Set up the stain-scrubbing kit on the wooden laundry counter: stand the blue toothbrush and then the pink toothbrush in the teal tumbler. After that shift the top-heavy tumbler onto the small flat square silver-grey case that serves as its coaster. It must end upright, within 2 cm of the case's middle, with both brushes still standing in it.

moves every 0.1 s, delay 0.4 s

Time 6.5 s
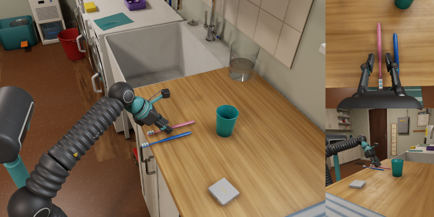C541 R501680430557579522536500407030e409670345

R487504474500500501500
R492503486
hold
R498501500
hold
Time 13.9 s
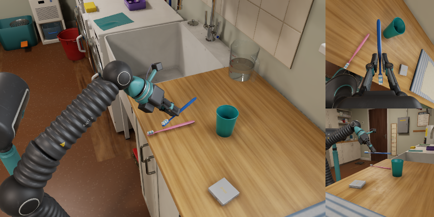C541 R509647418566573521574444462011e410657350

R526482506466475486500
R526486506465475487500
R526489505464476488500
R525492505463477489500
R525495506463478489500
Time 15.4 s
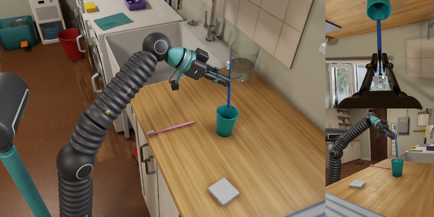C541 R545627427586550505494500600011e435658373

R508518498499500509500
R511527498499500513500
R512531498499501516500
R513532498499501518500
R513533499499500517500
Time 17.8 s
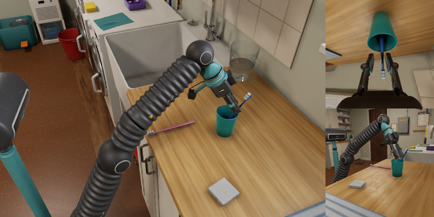C541 R557653426555584502495501600030e459667384

R469482499513516500500
R465486500519526500500
R466493501524533500500
R470500502528536501500
R472504502530537502500
R472505502530538503500
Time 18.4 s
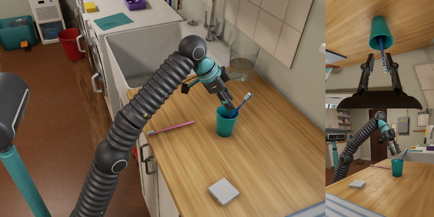C541 R548647426555584504512487598030e453664382

R472506502530538503500
R472508502530538504500
R470512502530538505500
R470517502530537505500
R469522502530537505500
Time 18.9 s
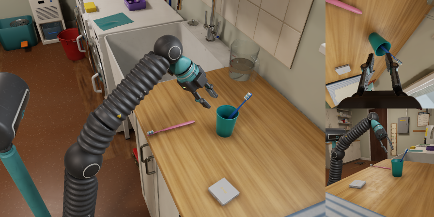C541 R533647427556582510567448552030e435658371

R467526502530537506500
R467531503530537508500
R466533503530536508500
R467533503529534508500
R470531502526531508500
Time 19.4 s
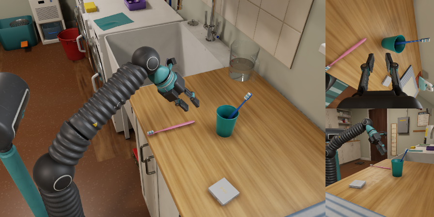C541 R519654428558580515581446476030e421656361

R477524501520524507500
R484516501513516504500
R492508501507508502500
hold
hold
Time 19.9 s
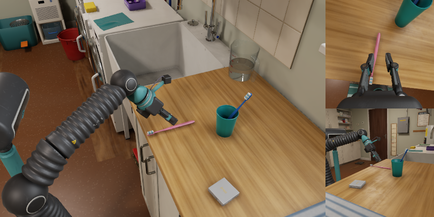C541 R501672429557579520545491411030e408659343

hold
hold
R498506499
R497512499
R498513499
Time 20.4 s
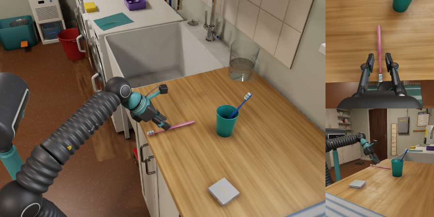C541 R499675429557579522535500406030e407659342

R498512500500499500500
R498508500
hold
hold
R499500500500500500470
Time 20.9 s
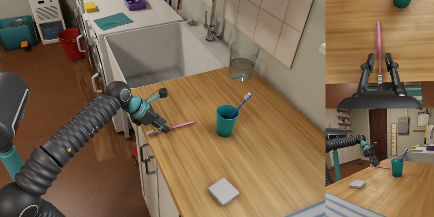C541 R499680429557579522536500407030e406659340

hold
hold
hold
R498501500
hold
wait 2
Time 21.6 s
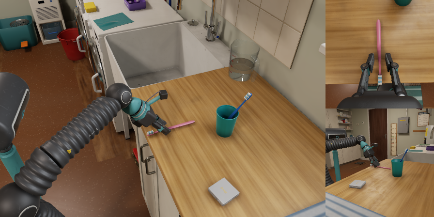C541 R499680429557579522536500407021e406659340

hold
hold
hold
R499501501
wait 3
R499489500
R500476500498498499500
R505464500492491495500
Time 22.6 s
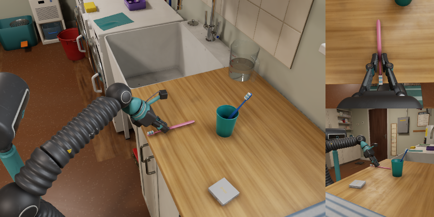C541 R499680429557579522536500407011e406659340

R512458500486482491500
R518457500480475488500
R522459500475471486500
R524461500471469485500
R524463499470470485500
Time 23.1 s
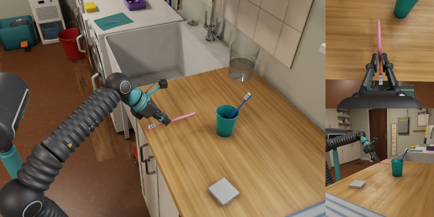C541 R500669429558578521545491411011e408659343

R524466499470470485500
R523469500469471485500
R523472500468472486500
R524476500467473486500
R524479499466473487500
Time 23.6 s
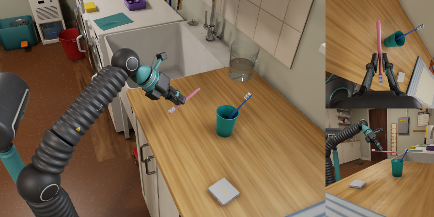C541 R513647429566573518573444461011e416657354

R523482499466474487500
R523486499465475488500
R523489500464476488500
R523492500463477489500
R522494499463477490500
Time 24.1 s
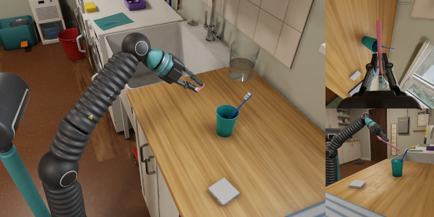C541 R526634429575565514556426538011e425657365

R521496500463479491500
R519497499466481492500
R515498500473486494500
R510498498482491495500
R504500500490495498500
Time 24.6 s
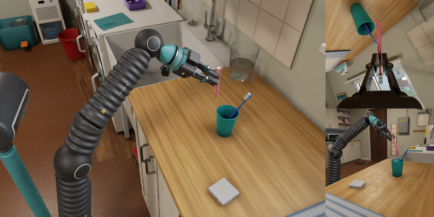C541 R539628429582556508515465592011e433658372

hold
hold
hold
hold
hold
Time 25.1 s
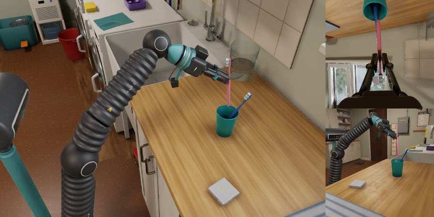C541 R545627430586551505494500600011e437659375

R502509500500500503500
R506519501500500507500
R510528502500500512500
R511532502500500515500
R512535502500500516500
R511534502499500515500
R509529501499500513500
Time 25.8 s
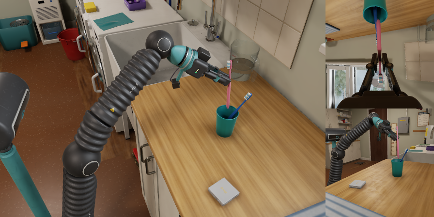C541 R547631430583555505494500600011e439659376

R507525500500500510500
R504519499500500507500
R502514499500500505519
R500509499
hold
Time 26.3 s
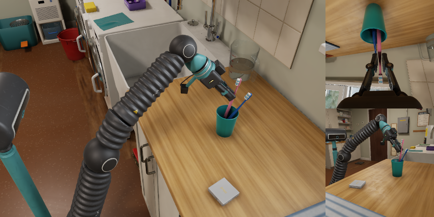C541 R553647431566575504494500600011e451664383

hold
hold
hold
R497500500
R492495499
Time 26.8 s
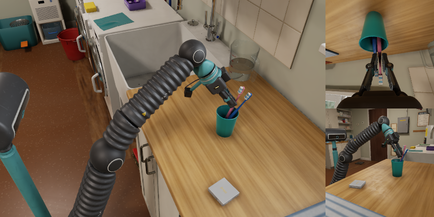C541 R555653431560580504494499600012e454665384

R486490499500500500540
R483490498500500500540
R485494499500500500540
R491498499500500500540
R496501499500500500540
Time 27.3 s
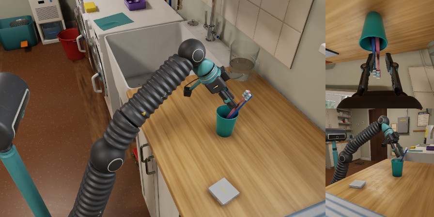C541 R553651431560580504494499600030e454665384

R498502499500500500538
hold
hold
hold
hold
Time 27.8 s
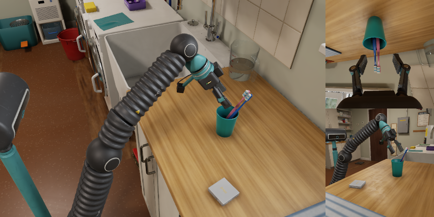C541 R549649431559580504494499600070e452664383

R497510497500500497500
R494520494500501495500
R493527492500501493500
R498534492500500493500
R504533493500499495500
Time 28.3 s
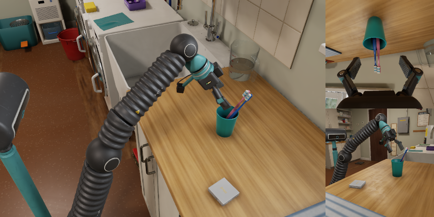C541 R549648431559580504494499600096e452664383

R511529496500500497500
R515524499
R515520500
R510513500
R504506500
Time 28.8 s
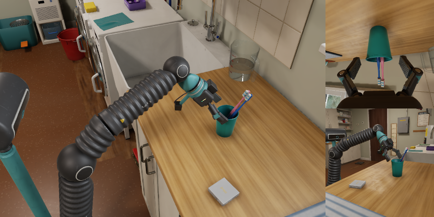C541 R549664428568573504495500600096e435658371

hold
hold
hold
hold
R498500499
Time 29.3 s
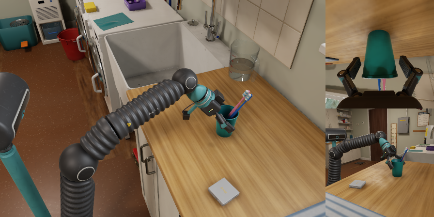C541 R555671428568573503495500600096e437658372

hold
R499500499
hold
hold
R499500500500500500470
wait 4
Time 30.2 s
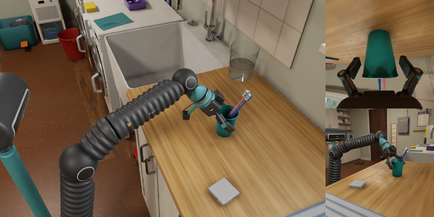C541 R555671428568573503495500600096e437658372

hold
hold
R498501499500500499493
R498501499500500499504
R499501499500500500500
hold
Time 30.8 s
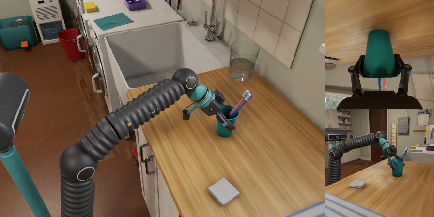C541 R555671428568573503495500600071e437658372

hold
R499501500
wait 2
R498489495
R497477487500501500500
R493474471500504500500
R491481458500507500500
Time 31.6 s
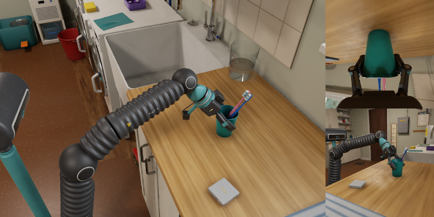C541 R555671428568573503495500600071e437658372

R490488448500510499500
R490497445500511500500
R489500443500511500500
R489501443500511500500
R489501443500511500500
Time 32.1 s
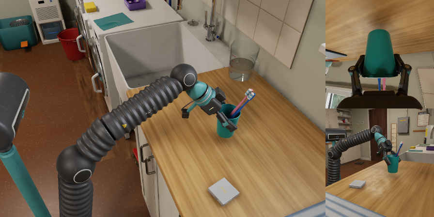C541 R553661414568573499502500600071e433657367

R489502444499511500500
R490504449499510500500
R491506457499509500500
R493508466500507500500
R495508474500505500500
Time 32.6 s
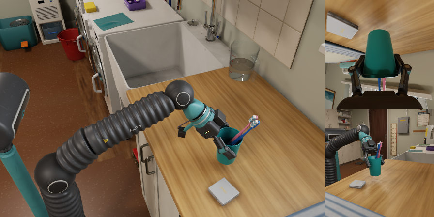C541 R549661387567573487519499598071e423657361

R496505485
R498502495
hold
hold
R499504499500501500500
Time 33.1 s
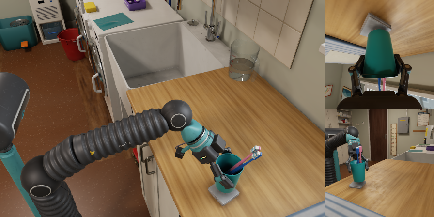C541 R545664366565573478533499594071e416657359

R499507499
R499508499
R499507500500500500525
hold
hold
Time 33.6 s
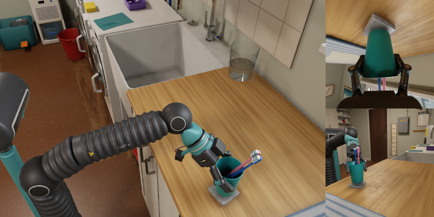C541 R545665365564573477534500594071e415657359

R499501499
hold
hold
hold
hold
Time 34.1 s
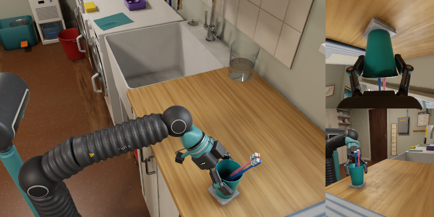C541 R545667365564573476534500594090e415657359

R492493502
R484484505
R476475508500500500500
R472470510
R470467511
R471468510
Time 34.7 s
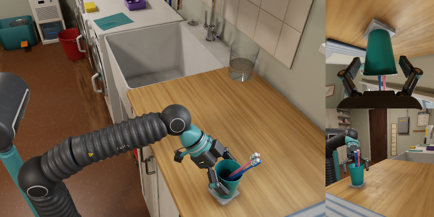C541 R542664366564573476534500594096e413657358

R476474508
R483483506
R491492503
hold
hold
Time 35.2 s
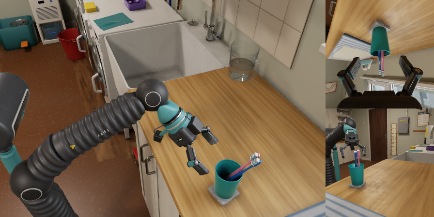C541 R529649371564573476534500594096e410657357

hold
hold
hold
hold
hold
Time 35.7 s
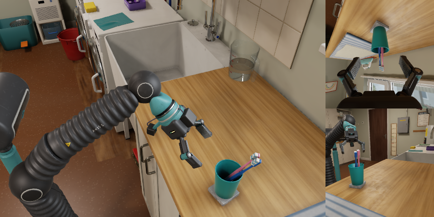C541 R526645372564573476535500594096e410657356

hold
hold
hold
hold
hold
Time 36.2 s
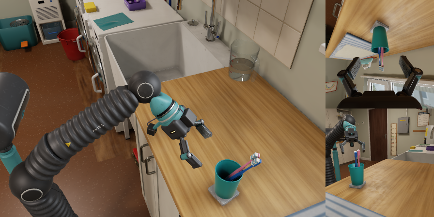C541 R526645372564573476535500594096e410657356

done
